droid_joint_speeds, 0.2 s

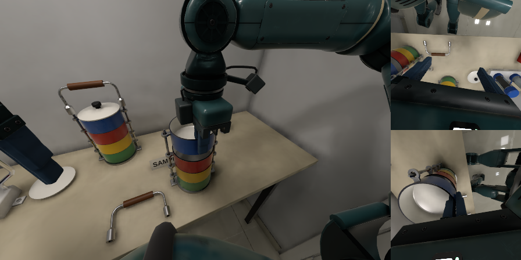R joints 126 30 -92 117 124 -90 -13, 311 -71 197, 0 0 -100, -99 -16 0, 4. L joints 149 56 -99 127 -39 102 -106, 241 198 263, 0 0 -100, 0 100 0, 110. Torso joints 259. Base. Camera 114 -17 400, 78 -16 -61, -20 -98 0

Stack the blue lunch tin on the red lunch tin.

[-0.14, 0.02, -0.08, 0.16, -0.18, 0.15, 0.08, 1.00, 0.00, 0.00, 0.00, 0.00, 0.00, 0.00, 0.00, 0.00, 0.000, 0.000, 0.000, 0.00]
